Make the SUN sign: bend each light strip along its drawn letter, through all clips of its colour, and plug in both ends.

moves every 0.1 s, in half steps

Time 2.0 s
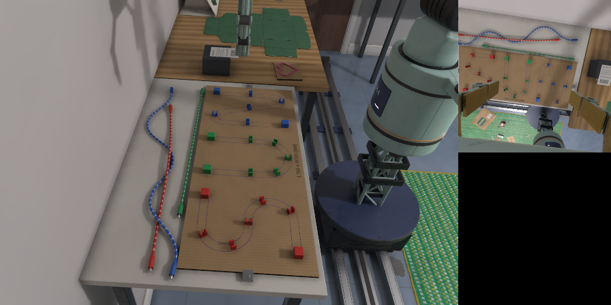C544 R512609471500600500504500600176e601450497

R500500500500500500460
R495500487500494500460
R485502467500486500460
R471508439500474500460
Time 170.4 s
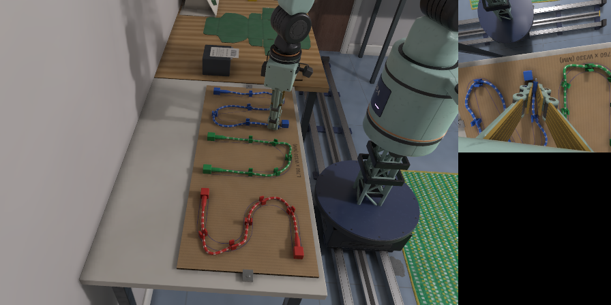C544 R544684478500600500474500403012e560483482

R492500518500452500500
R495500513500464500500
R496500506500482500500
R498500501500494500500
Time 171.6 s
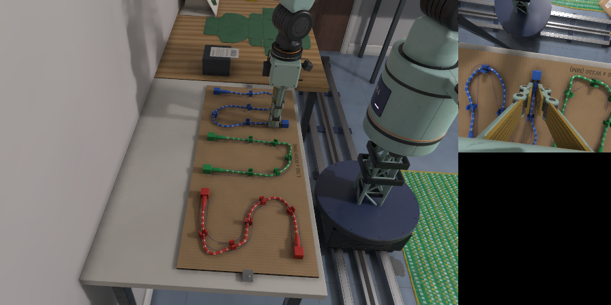C544 R545684480499600500496500400012e560482485

R522504500
R523504499
R525504498
R525504498
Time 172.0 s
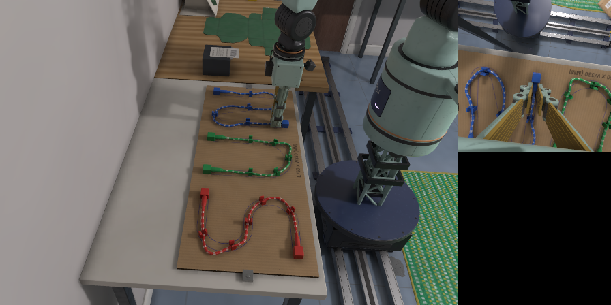C544 R546683480499600500496500400012e561482484

R517504500
R508504499
R502504499
R499504498
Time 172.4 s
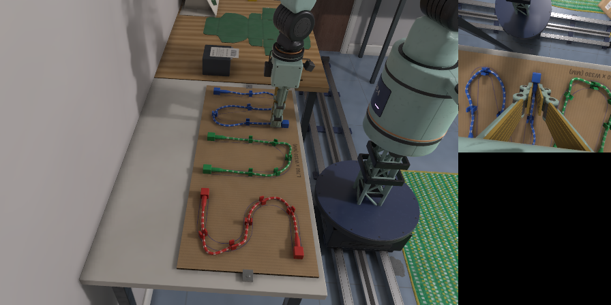C544 R546684480500600501496501400012e560482484

hold
hold
R495502498
R491502499
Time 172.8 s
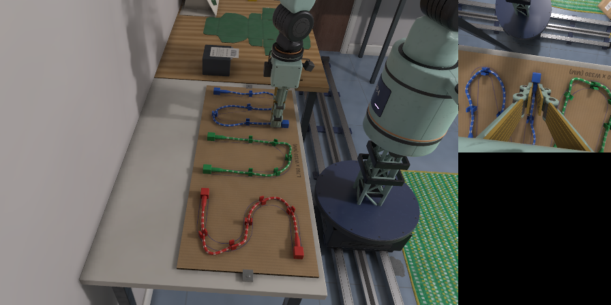C544 R546684480500600501496501400012e560482484

R487502499
R485500500
hold
R487500499
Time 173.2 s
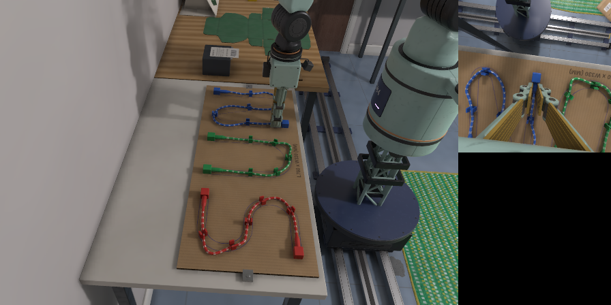C544 R546684480502600501495501400012e560482484

R491500499
R497500499
R504500498
R510502498
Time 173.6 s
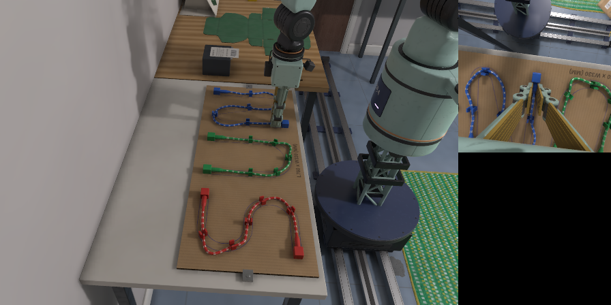C544 R546684480499600500495500400012e560482484

R517502500
R522502500
R522502500
hold
